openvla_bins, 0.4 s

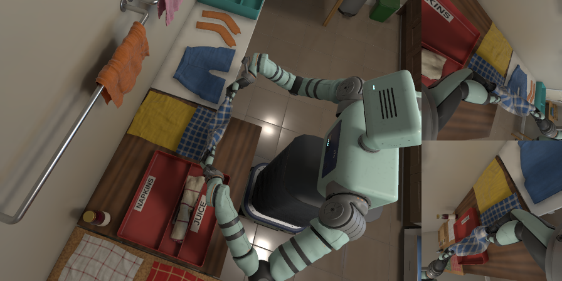R 75 -164 973, -32 87 -37, -65 9 76, 0, tips 11 38 104, 18 40 105, 3 40 106. L 6 28 890, 31 -87 38, 65 -10 -75, 0, tips 12 -33 105, 19 -43 106, 4 -35 103. Base. Camera 1024, 8 -37 -92

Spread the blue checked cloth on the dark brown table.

149 143 146 125 134 125 0 128 128 128 128 128 128 128 128 128 150 143 146 127 133 125 0 128 128 128 128 128 128 128 128 128 128 128 128
